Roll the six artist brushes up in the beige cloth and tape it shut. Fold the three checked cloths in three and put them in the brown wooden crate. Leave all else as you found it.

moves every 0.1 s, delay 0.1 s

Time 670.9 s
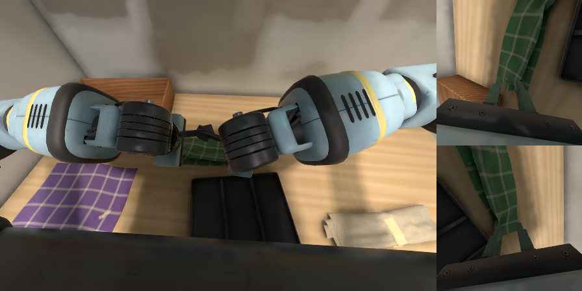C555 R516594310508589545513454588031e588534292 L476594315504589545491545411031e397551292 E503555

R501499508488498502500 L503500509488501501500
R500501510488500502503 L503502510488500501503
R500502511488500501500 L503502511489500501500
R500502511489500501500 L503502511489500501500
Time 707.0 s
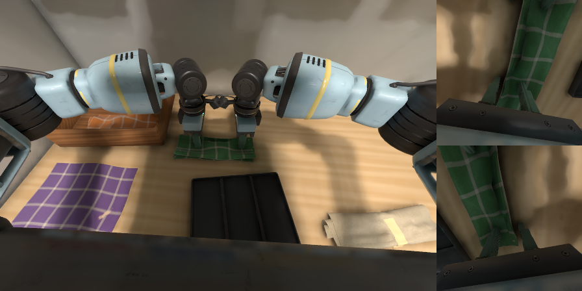C555 R520609328501600495501505600038e586547293 L484607329500600495495495400039e414546300 E503555

R500503500 L500503500
R500503500 L500503500
R500503500 L500503500
L500504500
R500503500500500500497 L500504500500499500496
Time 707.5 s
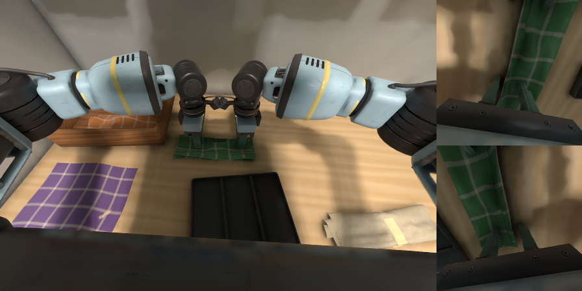C555 R520609328500600495501505600038e586547293 L484608329500600495495495400038e414546300 E503555

R500503499 L500503499
R500503499500500500495 L500503498500500500493
R500503499 L500503498
R500503499501500500495 L500503499500500500496
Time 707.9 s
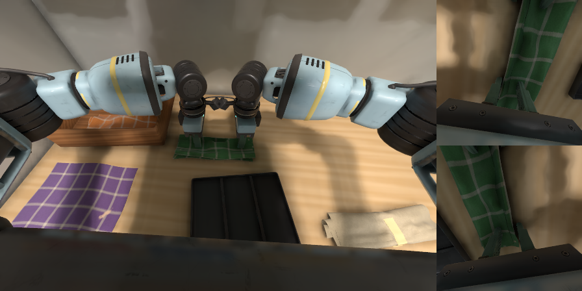C555 R520609328500600495501505600032e586547293 L484608328500600495495495400031e414546300 E503555

R500503498 L499503498500500500494
R500503498500500500495 L499503498500500500493
R500503498
R500503499500500500496 L500503498500500500496
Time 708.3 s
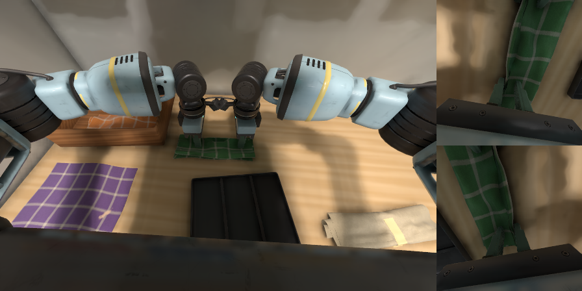C555 R520609327501600495501505600022e587547293 L484608327500600495495495400022e414546300 E503555

R500503498
R500503498500500500495 L499503497500500500495
R500503498 L499503497
R501503498500500500495 L499503497500500500494
